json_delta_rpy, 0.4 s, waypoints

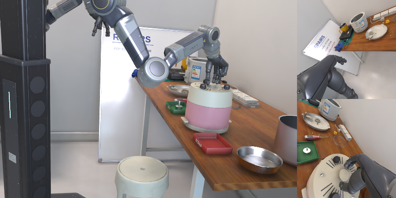R 477 -492 216, 0 0 -100, 99 -17 0, 48, tips 15 15 124, 24 78 125, 6 79 125, -10 40 66, -21 39 59. L 513 217 348, 0 0 -100, -100 0 0, 96, tips 15 12 123, 23 -106 124, 6 -106 125, -10 -40 66, -21 -39 60. Base. Camera -701 -907 460, 81 51 -28, 55 -83 9

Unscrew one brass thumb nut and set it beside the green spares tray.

{"right": {"position": {"x": -0.5, "y": 0.0, "z": -9.9}, "thumb": {"thumb_x": 0.0, "thumb_y": -0.2, "thumb_z": 0.0}, "index": {"index_x": 0.0, "index_y": -0.2, "index_z": 0.0}, "middle": {"middle_x": 0.0, "middle_y": 0.1, "middle_z": 0.0}, "ring": {"ring_x": -0.1, "ring_y": 0.1, "ring_z": -0.8}, "little": {"little_x": -0.6, "little_y": 0.1, "little_z": -0.4}}, "left": {"rotation": {"roll": 0.0, "pitch": -0.1, "yaw": 0.0}, "thumb": {"thumb_x": 0.0, "thumb_y": -0.3, "thumb_z": 0.1}, "index": {"index_x": -0.1, "index_y": -0.1, "index_z": -0.1}, "middle": {"middle_x": 0.1, "middle_y": 0.0, "middle_z": 0.0}, "ring": {"ring_x": -0.1, "ring_y": -0.2, "ring_z": -0.1}, "little": {"little_x": 0.3, "little_y": 0.1, "little_z": 0.1}}}
